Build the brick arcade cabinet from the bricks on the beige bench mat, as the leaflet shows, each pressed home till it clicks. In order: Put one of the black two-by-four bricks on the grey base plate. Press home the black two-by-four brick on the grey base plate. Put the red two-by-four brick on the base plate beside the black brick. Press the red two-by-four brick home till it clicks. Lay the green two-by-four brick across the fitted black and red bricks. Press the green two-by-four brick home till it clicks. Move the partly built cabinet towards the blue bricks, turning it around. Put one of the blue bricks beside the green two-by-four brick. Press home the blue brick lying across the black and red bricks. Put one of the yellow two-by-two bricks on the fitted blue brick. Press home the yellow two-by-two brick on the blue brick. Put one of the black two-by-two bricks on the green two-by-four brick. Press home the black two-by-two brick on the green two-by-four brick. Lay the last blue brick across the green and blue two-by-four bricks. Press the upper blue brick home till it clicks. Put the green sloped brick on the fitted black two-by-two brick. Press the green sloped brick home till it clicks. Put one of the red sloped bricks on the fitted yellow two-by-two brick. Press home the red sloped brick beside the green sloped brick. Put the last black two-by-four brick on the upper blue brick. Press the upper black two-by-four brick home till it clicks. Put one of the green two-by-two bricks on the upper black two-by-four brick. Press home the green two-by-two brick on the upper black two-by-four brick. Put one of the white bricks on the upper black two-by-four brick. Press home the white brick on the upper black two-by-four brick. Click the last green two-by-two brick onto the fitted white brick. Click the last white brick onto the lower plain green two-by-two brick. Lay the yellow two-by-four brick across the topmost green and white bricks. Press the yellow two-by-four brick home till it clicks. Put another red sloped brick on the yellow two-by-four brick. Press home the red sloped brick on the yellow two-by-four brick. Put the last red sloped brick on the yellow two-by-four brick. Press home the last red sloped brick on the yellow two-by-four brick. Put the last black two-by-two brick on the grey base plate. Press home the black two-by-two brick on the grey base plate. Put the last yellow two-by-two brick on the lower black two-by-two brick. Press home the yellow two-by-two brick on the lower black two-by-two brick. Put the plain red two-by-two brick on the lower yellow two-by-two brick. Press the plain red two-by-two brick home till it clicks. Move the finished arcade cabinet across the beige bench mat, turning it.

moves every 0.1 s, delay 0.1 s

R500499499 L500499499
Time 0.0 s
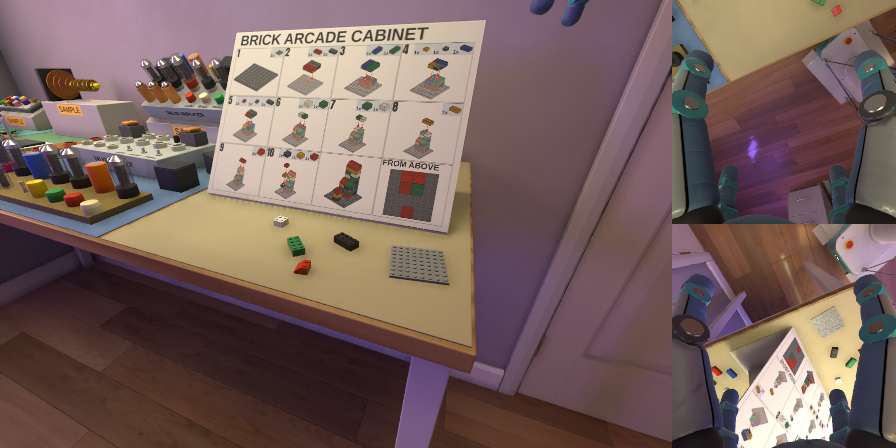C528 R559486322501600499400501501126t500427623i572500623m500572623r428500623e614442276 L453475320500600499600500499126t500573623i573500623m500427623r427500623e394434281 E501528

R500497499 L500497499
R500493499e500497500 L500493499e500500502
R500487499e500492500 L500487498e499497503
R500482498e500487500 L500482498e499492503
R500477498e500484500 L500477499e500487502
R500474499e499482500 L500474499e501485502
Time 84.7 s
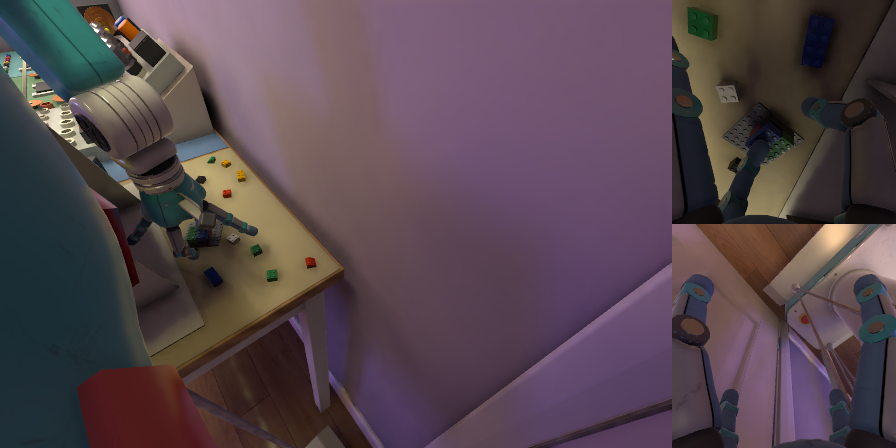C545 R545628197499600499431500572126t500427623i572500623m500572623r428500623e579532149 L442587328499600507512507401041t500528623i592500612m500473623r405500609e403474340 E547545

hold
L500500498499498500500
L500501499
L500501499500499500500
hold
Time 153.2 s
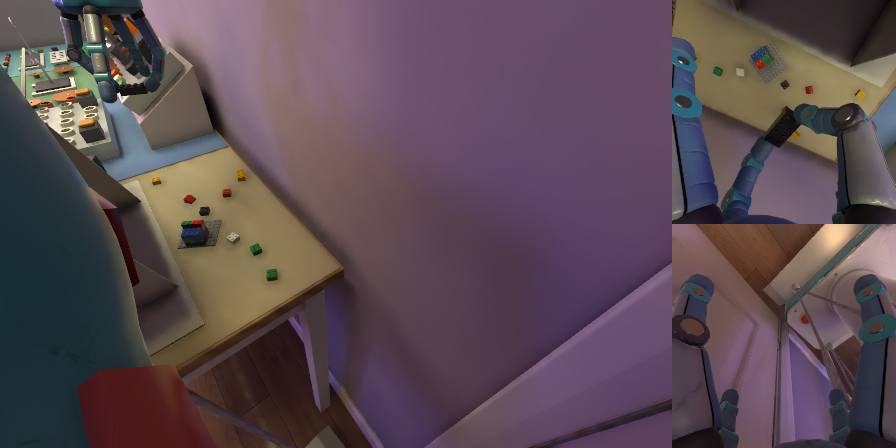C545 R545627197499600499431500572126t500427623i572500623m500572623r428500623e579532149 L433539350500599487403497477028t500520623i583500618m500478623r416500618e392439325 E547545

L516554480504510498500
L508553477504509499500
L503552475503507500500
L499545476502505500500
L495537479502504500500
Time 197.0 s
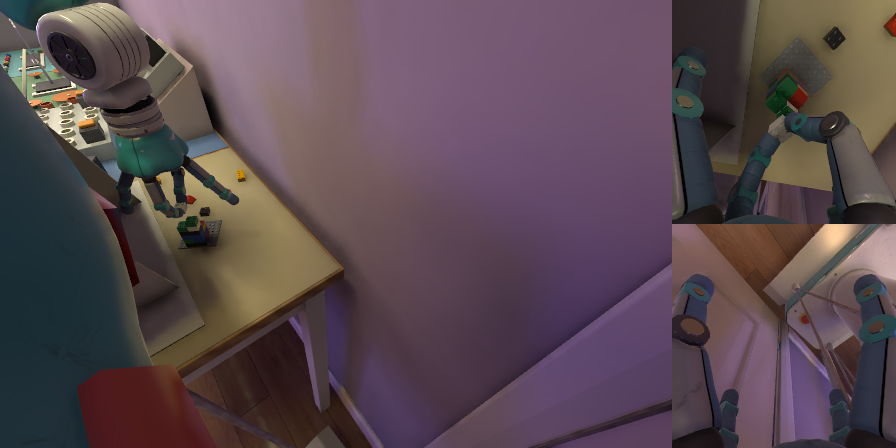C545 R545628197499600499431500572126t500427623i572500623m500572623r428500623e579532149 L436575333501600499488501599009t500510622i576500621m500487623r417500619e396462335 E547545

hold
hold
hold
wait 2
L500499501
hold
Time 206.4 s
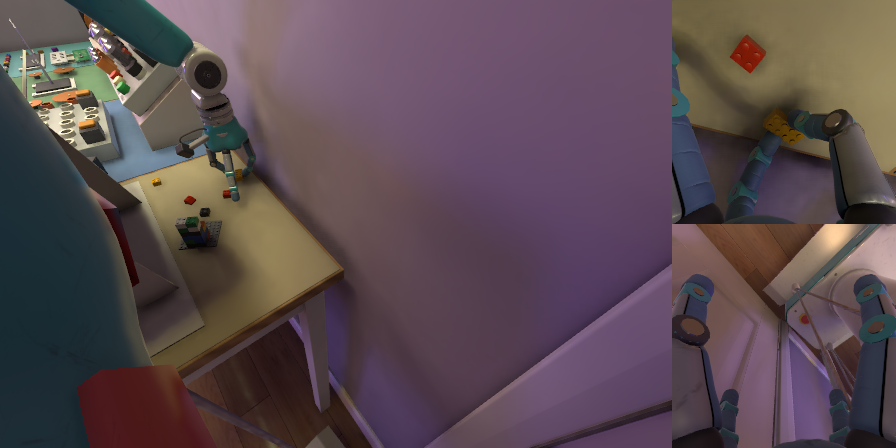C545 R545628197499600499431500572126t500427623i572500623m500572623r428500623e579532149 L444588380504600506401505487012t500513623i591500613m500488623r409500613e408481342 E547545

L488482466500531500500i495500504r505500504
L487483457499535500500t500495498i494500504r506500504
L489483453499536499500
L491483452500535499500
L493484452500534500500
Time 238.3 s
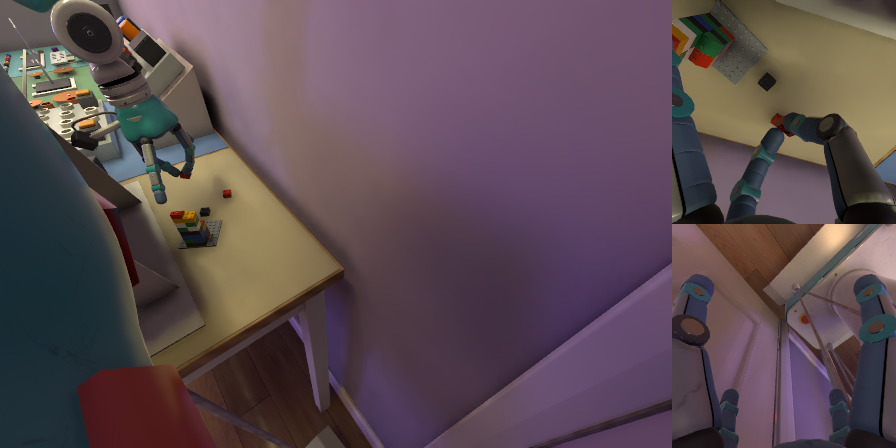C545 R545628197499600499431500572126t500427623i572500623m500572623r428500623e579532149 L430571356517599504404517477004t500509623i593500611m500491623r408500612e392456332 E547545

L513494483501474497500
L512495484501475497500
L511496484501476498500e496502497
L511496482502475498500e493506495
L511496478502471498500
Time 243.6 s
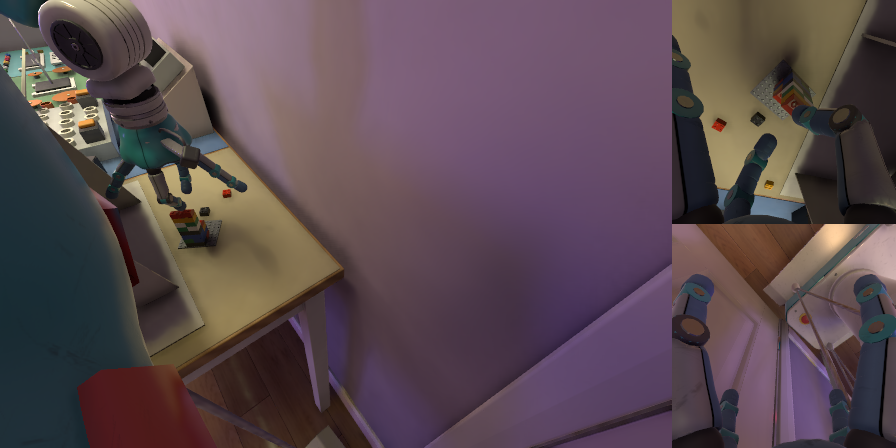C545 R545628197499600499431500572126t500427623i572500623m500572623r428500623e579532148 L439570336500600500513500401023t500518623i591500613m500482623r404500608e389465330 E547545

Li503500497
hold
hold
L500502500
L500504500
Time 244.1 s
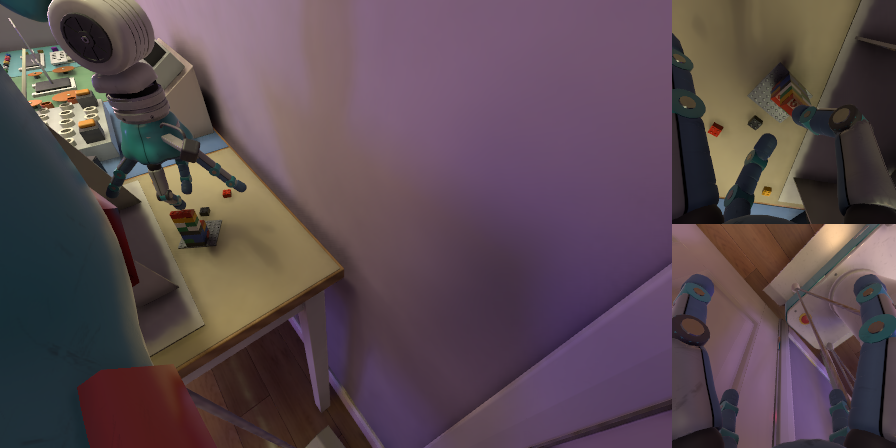C545 R545628197499600499431500572126t500427623i572500623m500572623r428500623e579532149 L439570336500600498513498401023t500518623i590500614m500482623r404500608e389465330 E547545

L500505500
L500505500
hold
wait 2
L499499501t500501501
L499497501
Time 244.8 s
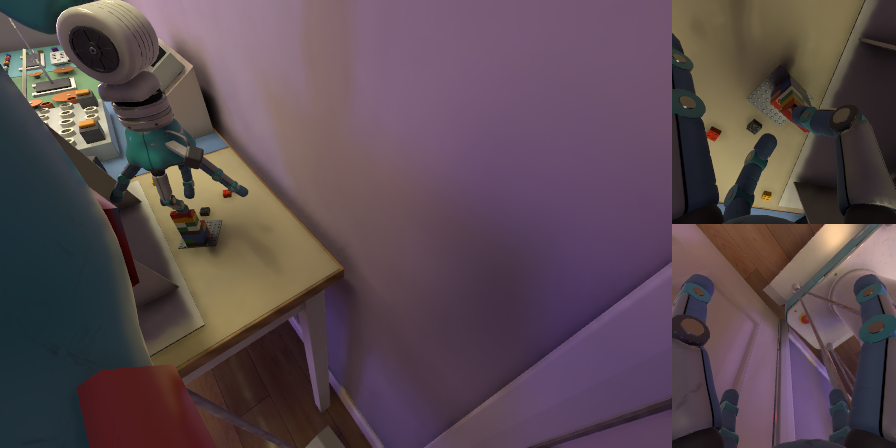C545 R545628197499600499431500572126t500427623i572500623m500572623r428500623e579532149 L440572336500600498513498401022t500518623i590500614m500482623r404500608e389467330 E547545

L500499501
L500502501
L499504501
L499507501
L498509502t500499500
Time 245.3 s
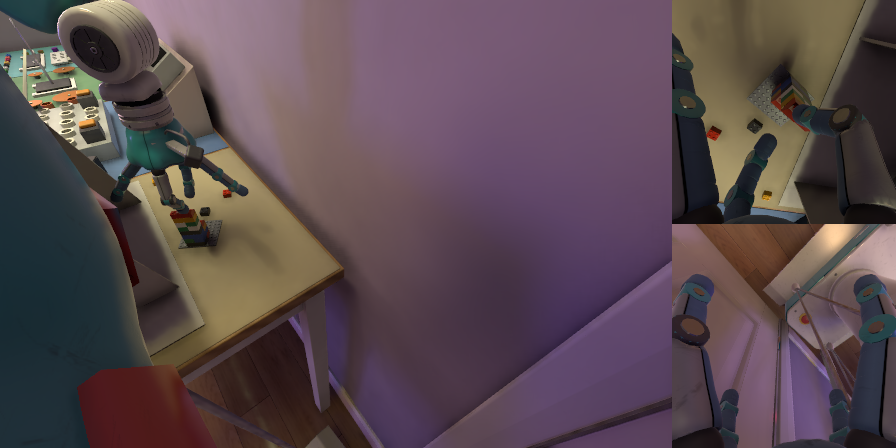C545 R545628197499600499431500572126t500427623i572500623m500572623r428500623e579532149 L440572337500600498513498401023t500519623i590500614m500482623r404500608e389468330 E547545

L498511503
L497513504
L497514505t500502502
Lt500503503
Lt500504505
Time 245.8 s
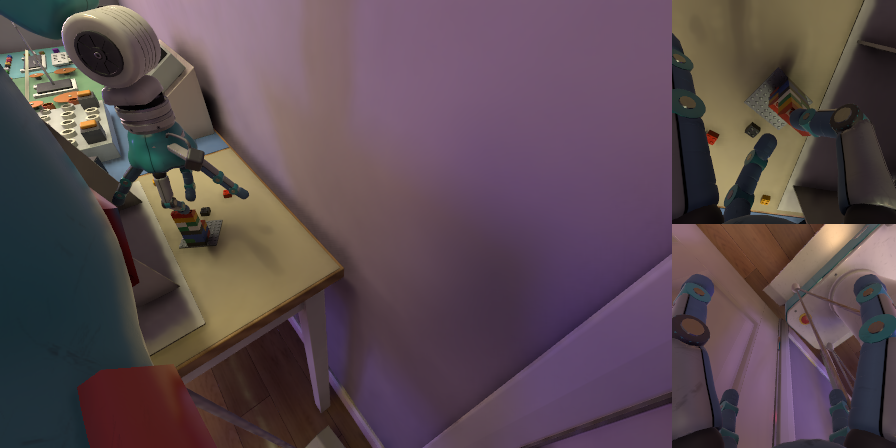C545 R545628197499600499431500572126t500427623i572500623m500572623r428500623e579532150 L440573337500600496513496401020t500515620i590500614m500482623r404500608e389469331 E547545

Lt500505505
Lt500505506
L497511507t500506506
L498500507t500507506
L498491508502498501500t500507505
L497493511502490501500
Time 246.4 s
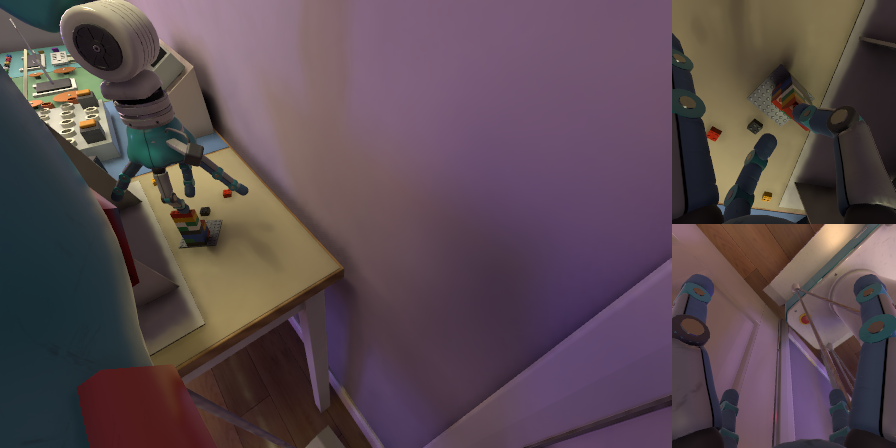C545 R545628196499600499431500572126t500427623i572500623m500572623r428500623e579532148 L439571338500600497514497401026t500522626i590500614m500482623r404500608e389466330 E547545

L496499514502481502500t500502500m500498500
L494511518501474503500t500500498m500496500
L493521523500469503500t500499497
L493526523499467503500
L494527520499468503500
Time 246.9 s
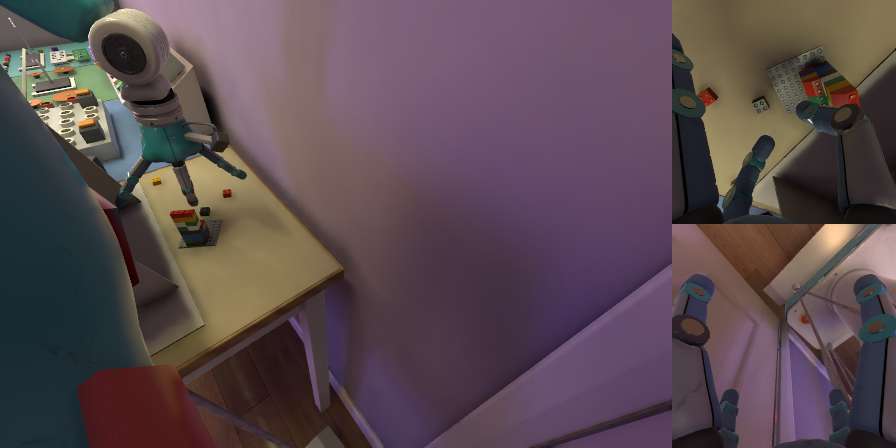C545 R545628197499600499431500572126t500427623i572500623m500572623r428500623e579532148 L436578348496600496559499419030t500522624i590500614m500479623r404500608e389475330 E547545

L496523515499473502500t500500499
L497517510499479501500
L498508505500489501500
hold
L500499500
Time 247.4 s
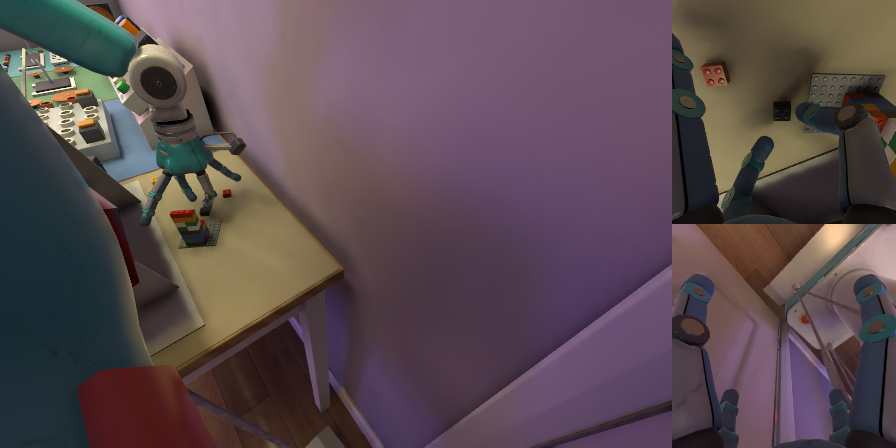C545 R545628197499600499431500572126t500427623i572500623m500572623r428500623e579532149 L435586353495600494581500442030t500522623i590500614m500478623r404500608e391484329 E547545

L500499500500500500500
hold
L500500500
L501505499
L501511499
L501511500
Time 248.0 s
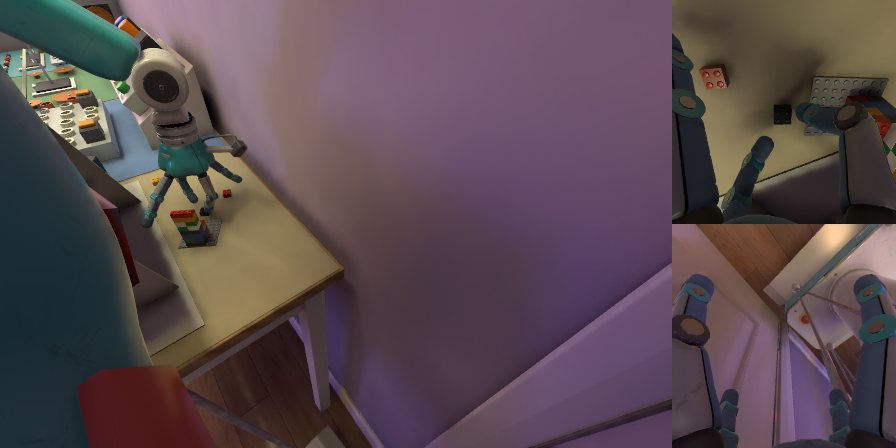C545 R545628197499600499431500572126t500427623i572500623m500572623r428500623e579532149 L435589353495600493581500442030t500522623i590500614m500478623r404500608e391487329 E547545

L500508500
L500504500
hold
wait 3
Lt500496500i506500495m500505500
Lt500488500m500512500
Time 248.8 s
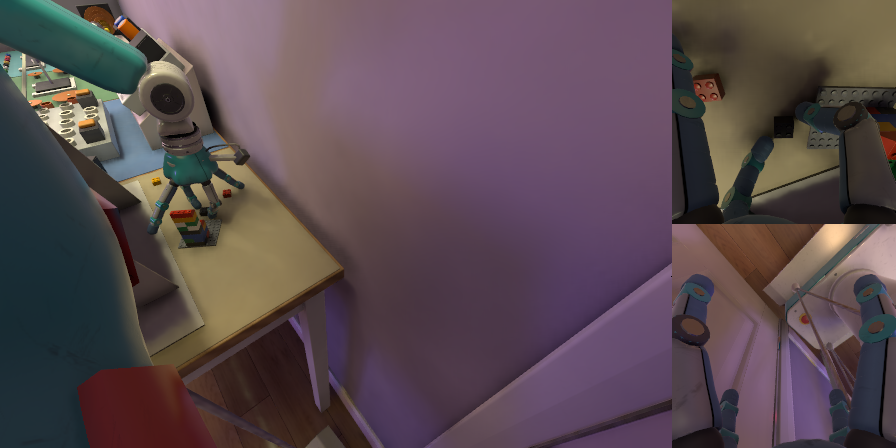C545 R545628197499600499431500572126t500427623i572500623m500572623r428500623e579532149 L435592353495600494581500442030t500522623i590500614m500478623r404500608e392489329 E547545

Lt500490500i506500495m500510500
Lt500498499i503500497m500504498r501500501
Li501500499
L500498500i499500500
L500495498i498500502m500502499r502500502
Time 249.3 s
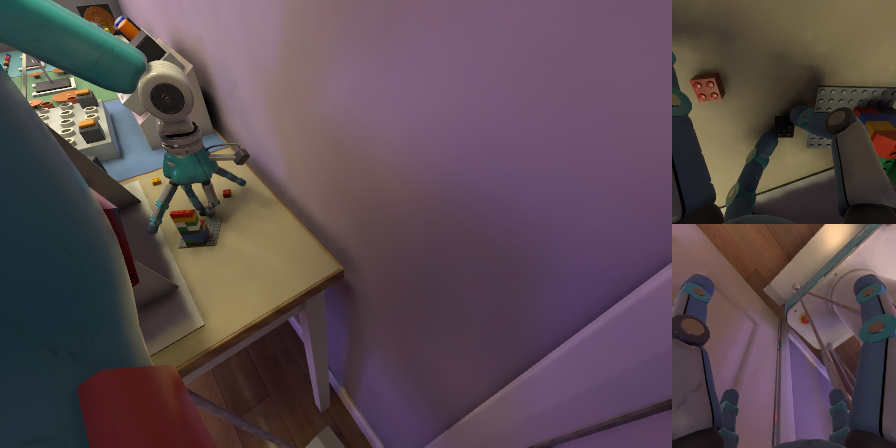C545 R545628197499600499431500572126t500427623i572500623m500572623r428500623e579532149 L435591353495600494581500442020t500517623i595500609m500484623r405500609e392489329 E547545

L501490492
L503487485
L504493482r502500502
L503501482500501500500i500500499
L502502489
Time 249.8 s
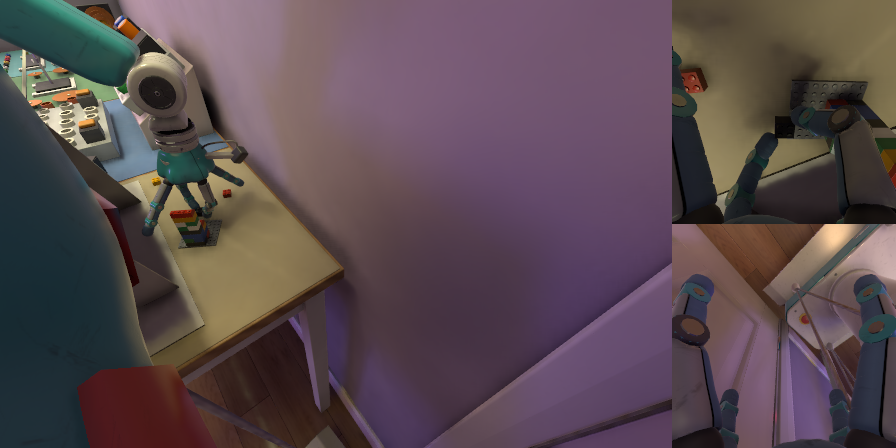C545 R545628197499600499431500572126t500427623i572500623m500572623r428500623e579532149 L436588347495600494581500442020t500517623i593500611m500483623r406500611e390486328 E547545

L501500496
hold
Lr499500499
hold
L500502501500499500500
L499505501r501500500
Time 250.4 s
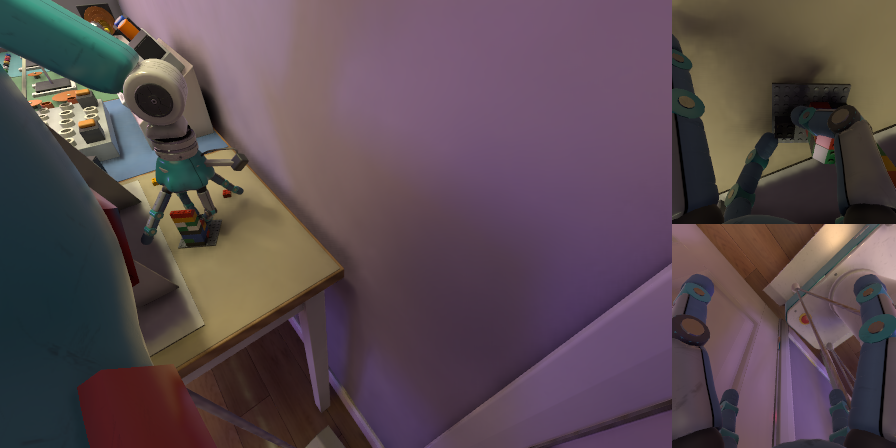C545 R545628197499600499431500572126t500427623i572500623m500572623r428500623e579532149 L437589345495600494581500442020t500517623i590500613m500483623r407500611e390487328 E547545

L499505501500499500500
L500503500
hold
Lr499500500
hold
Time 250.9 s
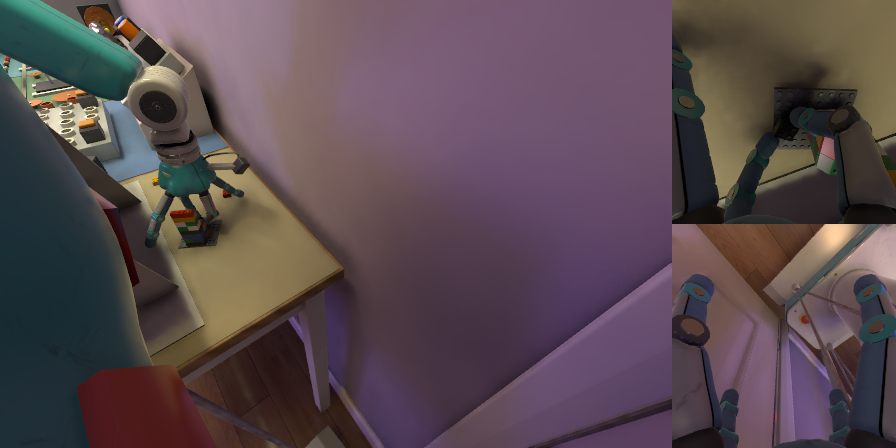C545 R545628197499600499431500572126t500427623i572500623m500572623r428500623e579532149 L437591345495600493582500442018t500516622i590500613m500485623r408500611e390489327 E547545

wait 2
L500499500
Lt500501501i506500495m500499500r500500499
Lt500504501m500496500r498500498
Lt500505501i506500495m500494501r496500497
Lt500506501i503500497
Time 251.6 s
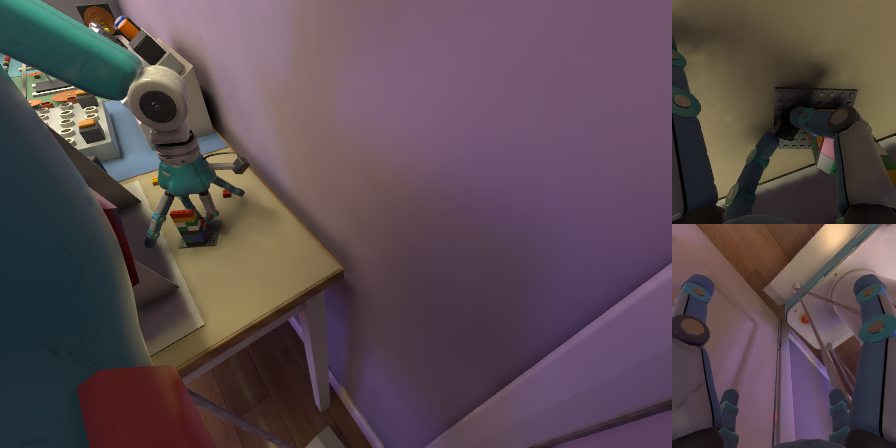C545 R545628197499600499431500572126t500427623i572500623m500572623r428500623e579532149 L437591345495600493582500442021t500517623i594500610m500483623r407500611e390488327 E547545

Lm500496500
hold
Lt500503501
L500498499
L500492499500500498500t500503500
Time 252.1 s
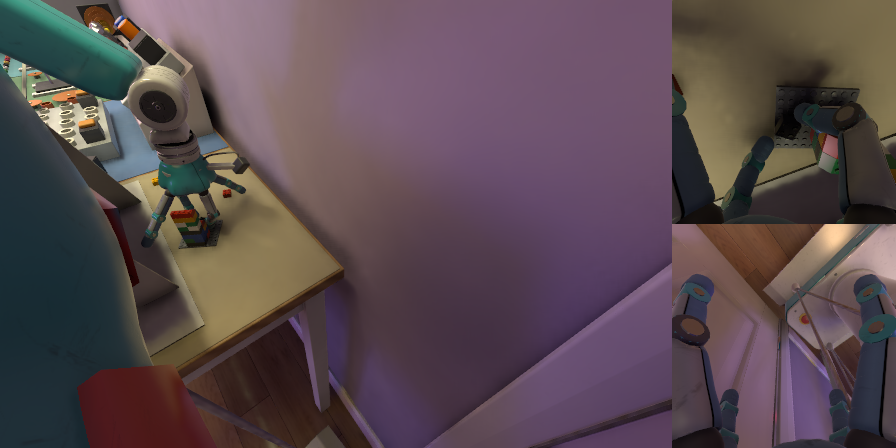C545 R545628197499600499431500572126t500427623i572500623m500572623r428500623e579532149 L437591345495600494582500442029t500521623i596500608m500478623r404500608e390488327 E547545

L498486501501500497500
L491488505501500495500t500500499
L486493508501500494500t500499500
L488497507501500495500
L495499503501499496500
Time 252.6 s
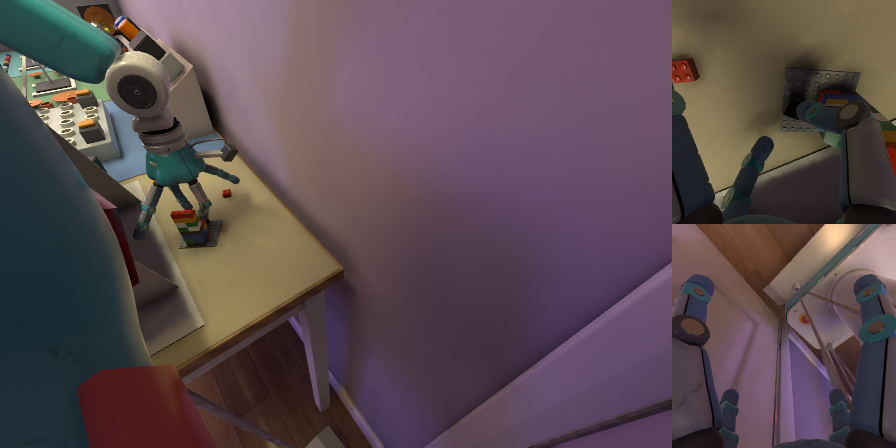C545 R545628197499600499431500572126t500427623i572500623m500572623r428500623e579532149 L433587348503600495581495442031t500523623i596500608m500478623r404500608e387480327 E547545

L499500501
hold
L500499500
hold
hold
L501501498e502500502
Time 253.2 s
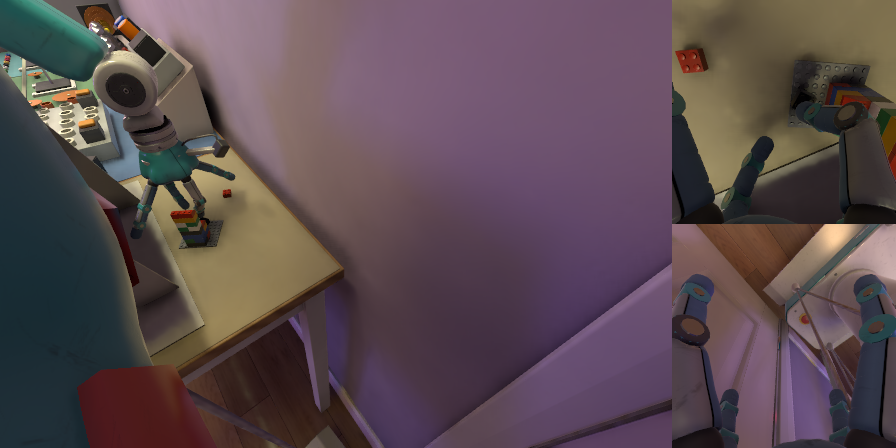C545 R545628197499600499431500572126t500427623i572500623m500572623r428500623e579532149 L432587348506600496582493443030t500522623i596500608m500478623r404500608e386480326 E547545

L501503496
L501504497
L500504498500501500500
hold
L499501500
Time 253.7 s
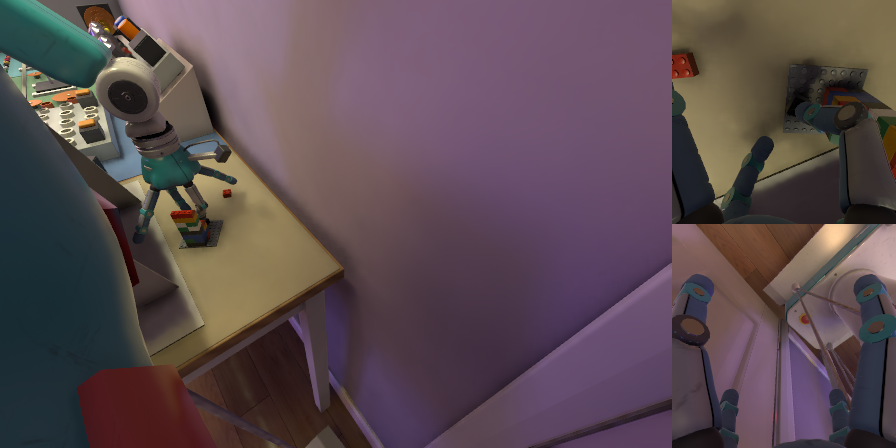C545 R545628197499600499431500572126t500427623i572500623m500572623r428500623e579532149 L433588347506600496581493442030t500522623i596500608m500478623r404500608e387481327 E547545

hold
hold
L498501500500495501500
L498501500500489501500
L498501500500487500500
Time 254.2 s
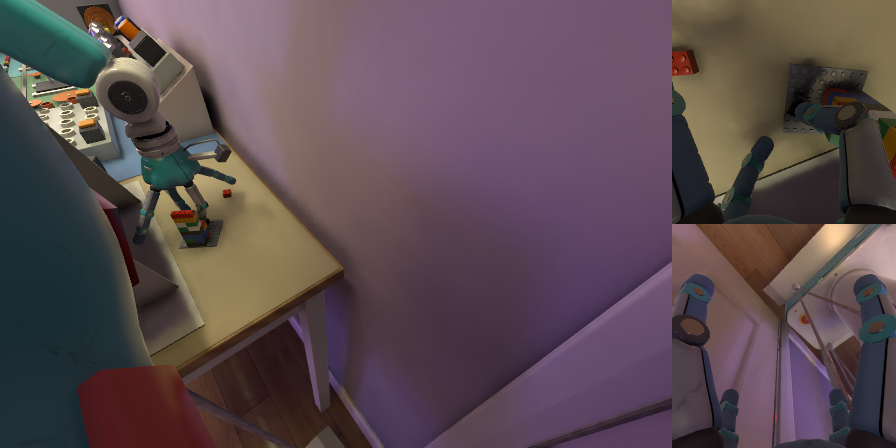C545 R545628197499600499431500572126t500427623i572500623m500572623r428500623e579532149 L433588347506600496585493449030t500522623i596500608m500478623r404500608e387481326 E547545

L498500499501487500500t500500501
L498500499501488501500
L498500500500488501500
L498501500500487500500
L498501499500488500500t500501501
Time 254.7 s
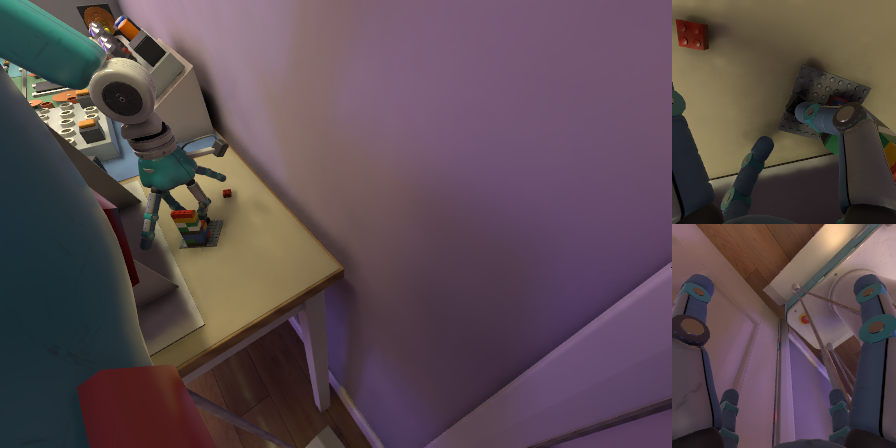C545 R545628197499600499431500572126t500427623i572500623m500572623r428500623e579532149 L432588347507600498595493469030t500521623i596500608m500478623r404500608e386481325 E547545

L498501499500492501500
L499501499
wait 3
Lt500502500
hold
hold
L499500498500494500500t500502501
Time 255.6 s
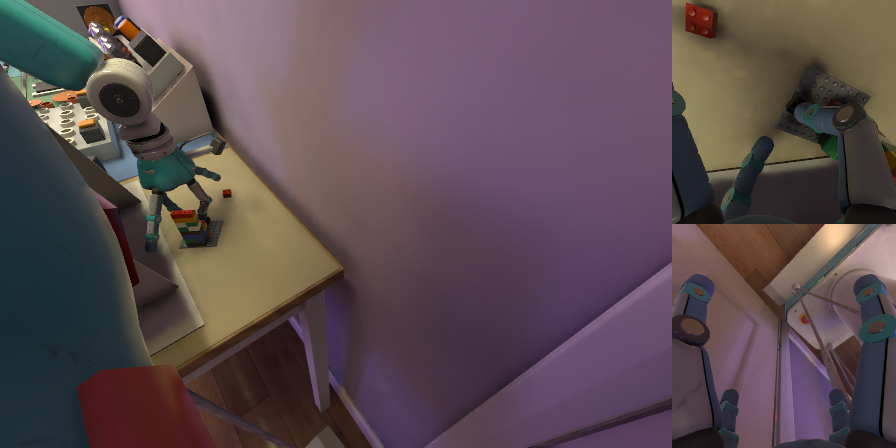C545 R545628197499600499431500572126t500427623i572500623m500572623r428500623e579532149 L432588346507600498597493476029t500521623i596500608m500478623r404500608e385482325 E547545

L498500496500487500500t500502501
L498500496500485500500t500502501
L499500496500486501500
L500500497500491501500
L500500499
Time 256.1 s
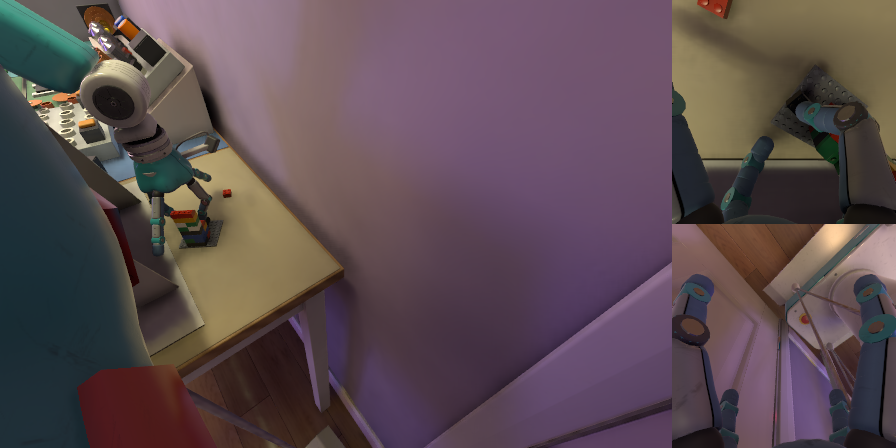C545 R545628197499600499431500572126t500427623i572500623m500572623r428500623e579532149 L432588345507600500600493497030t500522623i596500608m500478623r404500608e384482323 E547545

hold
hold
L500500499500495500500
L500501498500490500500
L500501497500489500500
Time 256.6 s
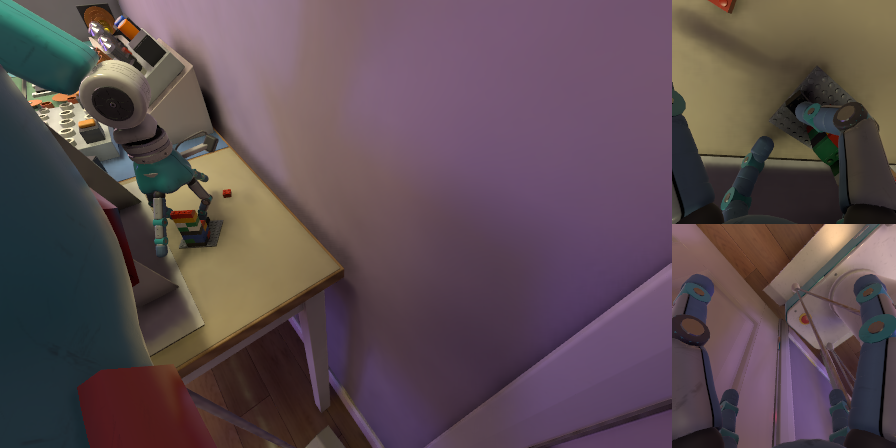C545 R545628197499600499431500572126t500427623i572500623m500572623r428500623e579532149 L432588344507600500600493503030t500522623i596500608m500478623r404500608e383482322 E547545

L500501497500489500500
L499501498500493501500e496508493
hold
Lt500502501
hold
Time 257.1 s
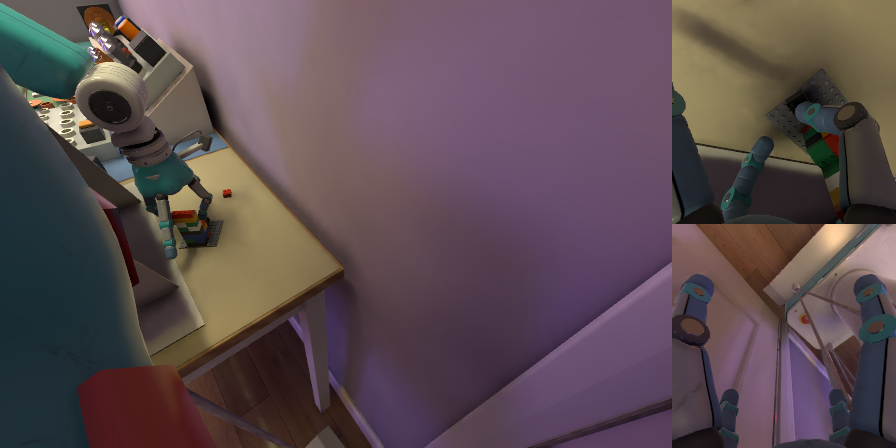C545 R545628197499600499431500572126t500427623i572500623m500572623r428500623e579532149 L432588344507600501599493515030t500522623i596500608m500478623r404500608e382484321 E547545

hold
L500500500500496500500e498507495
L501500500500493500500e496511491
L501501498500491501500e495515488
L499501496499492501500t500499499e494517485
L497501494499495500500e494515485
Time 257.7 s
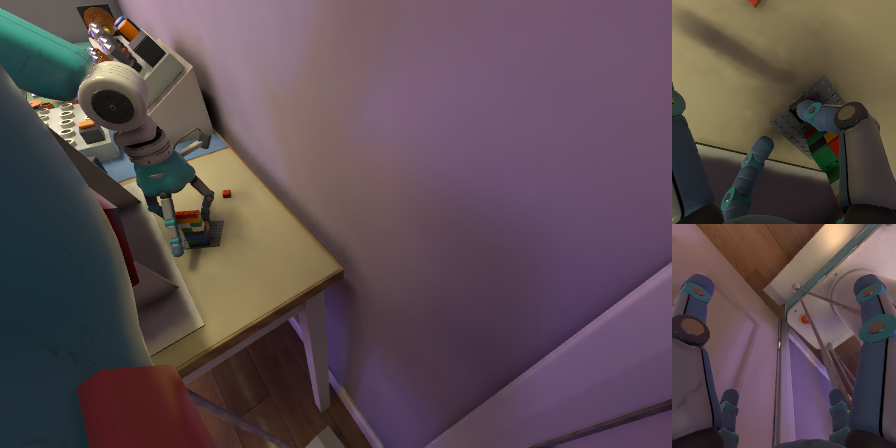C545 R545628197499600499431500572126t500427623i572500623m500572623r428500623e579532149 L433588345507600503597493524032t500523624i596500608m500478623r404500608e380489316 E547545

Le496511489
L497502492
hold
hold
L498500495499501500500e499505496
